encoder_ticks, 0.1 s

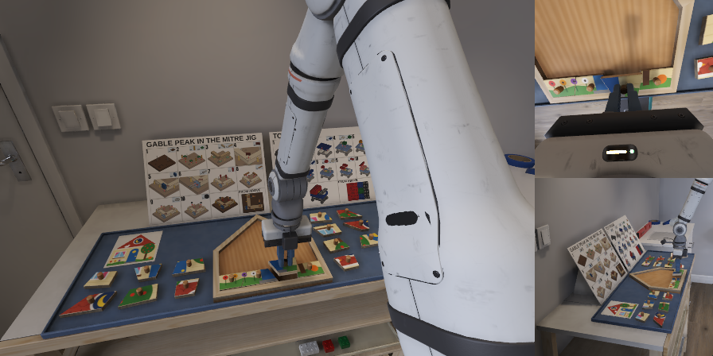R joints -6 32 127 -1 21 7, 471 43 68, 0 0 -100, 0 -100 0, 11. Torso joints 530. Camera 22 165 548, 87 -15 -47, -17 -98 -1
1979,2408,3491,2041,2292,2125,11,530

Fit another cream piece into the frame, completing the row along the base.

1979,2429,3492,2040,2269,2126,0,530
